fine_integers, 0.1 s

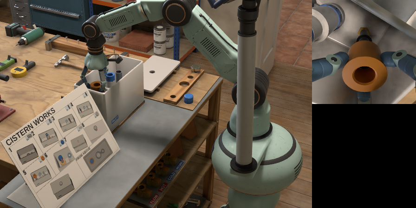R 585 93 202, 2 1 -100, 2 100 1, 47, tips 0 -30 146, 27 16 146, -29 17 147. Base. Camera -378 1398 1162, 39 -74 -55, -88 -47 -1
58506,9312,20189,290,31251,180,4715,0,-3042,14608,2667,1595,14623,-2876,1665,14658,0,0,0

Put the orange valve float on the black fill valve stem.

58490,9361,17175,297,31237,178,3215,0,-1844,14205,1058,788,14024,-1141,600,13960,-9,-11,0
